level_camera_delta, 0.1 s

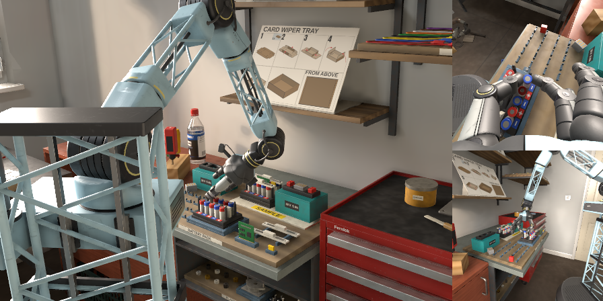R -72 663 1624, -69 67 27, 35 -2 94, 12, tips 0 -19 175, 30 95 176, 0 16 177, -30 95 176. Base. Camera 1633, -1 31 95, 100 4 0

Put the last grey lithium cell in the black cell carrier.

R500504500500500500489t500515494i500500500m500476489r500500500 B500500500
